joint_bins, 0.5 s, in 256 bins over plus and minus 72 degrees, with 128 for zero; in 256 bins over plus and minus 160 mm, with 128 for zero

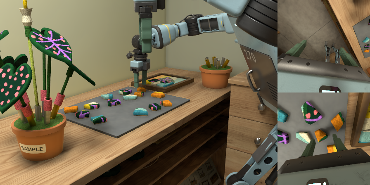R joints 99 69 -87 93 -96 77 61, 495 -448 68, 2 1 -100, -59 -80 -2, 58. L joints 129 48 -74 90 100 -115 45, 512 305 373, -1 0 -100, 0 -100 0, 110. Torso joints 412. Base. Camera 553 1019 470, -3 -96 -29, -100 4 -2

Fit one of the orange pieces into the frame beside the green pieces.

127 125 128 127 126 129 130 135 128 128 128 128 128 128 128 255 128 128 128 128
